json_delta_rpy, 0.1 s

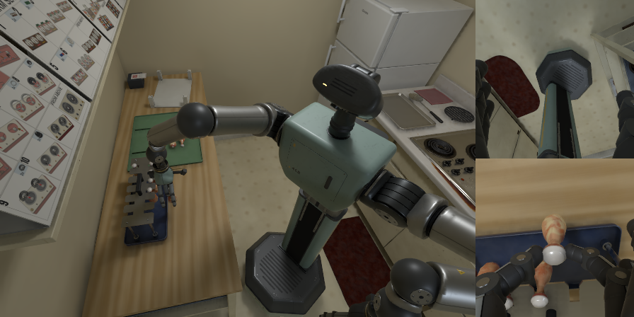R 446 -463 188, -1 1 -100, 55 83 0, 18, tips 0 -20 145, 23 78 145, 0 17 146, -23 77 145. L 355 343 330, 0 0 -100, 48 -88 0, 126, tips 0 76 145, 23 -74 147, 0 -74 147, -23 -74 147. Base. Camera 662 215 1106, -46 -50 -74, -74 67 1

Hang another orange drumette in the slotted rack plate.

{"right": {"grip": 0.03}, "base": {"forward": 2.5, "left": 4.9, "turn_left": 0.0}}
